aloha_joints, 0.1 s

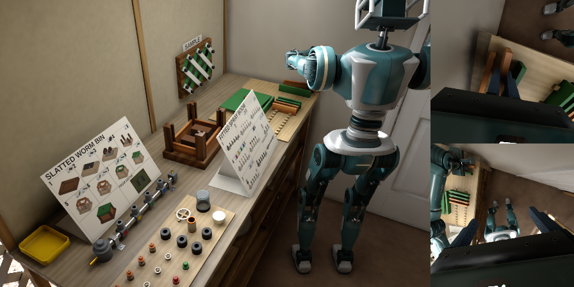R joints 143 25 -112 88 -43 96 -124, 404 -103 1332, 0 0 -100, 0 -100 0, 110. L joints 74 8 -86 47 -103 80 -74, 589 83 917, 0 0 -100, -92 39 0, 11. Torso joints 489. Base. Camera -1241 632 1835, 80 1 -59, 1 -100 -1
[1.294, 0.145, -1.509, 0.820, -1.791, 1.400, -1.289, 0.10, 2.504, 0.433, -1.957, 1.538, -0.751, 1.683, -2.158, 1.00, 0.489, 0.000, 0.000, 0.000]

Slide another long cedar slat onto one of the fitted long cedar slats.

[1.341, 0.203, -1.496, 0.932, -1.772, 1.459, -1.234, 0.00, 2.505, 0.432, -1.957, 1.537, -0.751, 1.683, -2.158, 1.00, 0.489, 0.000, 0.000, 0.000]
